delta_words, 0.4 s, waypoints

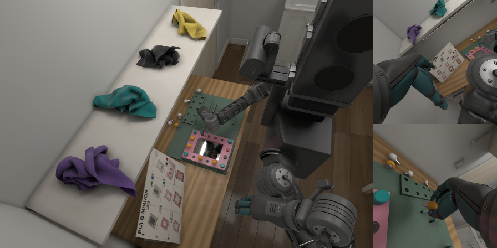R -10 1149 796, 13 89 43, -56 -30 78, 21, tips 15 27 124, 24 64 125, 6 63 125, -10 43 56. L 140 675 120, 0 100 0, 93 0 -36, 96, tips 15 12 123, 21 -106 124, 4 -106 125, -13 -107 122. Base. Camera 1250, -9 84 54, 99 11 0

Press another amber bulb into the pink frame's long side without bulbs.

R right 22 down 5 near 106 tipnear 2 ccw 19 tipright 19 close 14t501515496i499495499m500494498r500500500 L right 0 B500499500
